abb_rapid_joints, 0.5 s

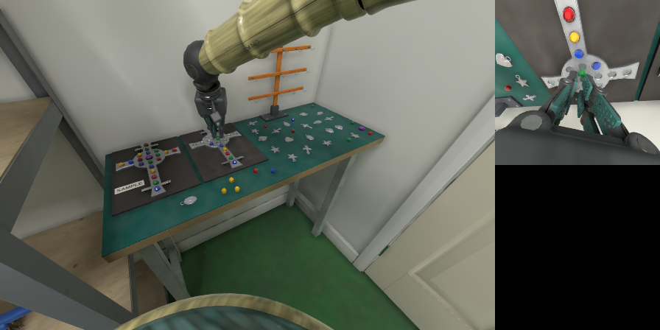R joints 141 -14 68 90 127 55 -120, 554 418 55, 30 17 -94, -50 87 0, 11. Torso joints 260. Camera 123 44 368, 66 39 -64, 51 -86 0
MoveAbsJ [141.5,-14.0,68.4,89.8,126.9,54.9,-119.8], vmax, fine, tool0;
g_MoveTo 11.4;
Set_torso [259.9];

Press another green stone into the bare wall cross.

MoveAbsJ [141.0,-14.2,68.0,90.3,126.2,54.1,-119.2], vmax, fine, tool0;
g_MoveTo 0.0;
